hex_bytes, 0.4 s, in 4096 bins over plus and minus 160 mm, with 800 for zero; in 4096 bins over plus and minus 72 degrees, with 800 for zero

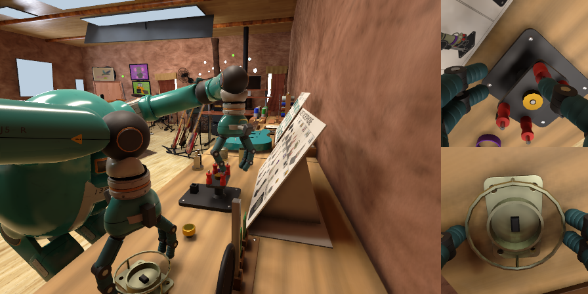R -139 296 301, 0 100 1, 56 -1 83, 92, tips 0 -55 145, 12 54 147, -12 54 146. L 35 208 570, 0 100 -1, -92 -1 -38, 47, tips 0 31 144, 12 -33 147, -12 -33 147. Base. Camera 328, 0 26 97, 100 1 0

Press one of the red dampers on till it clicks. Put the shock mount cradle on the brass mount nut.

8008008008008008006458008148108007D48058007CE8048007FE83280080080098880080E80E800800800800800800800800800
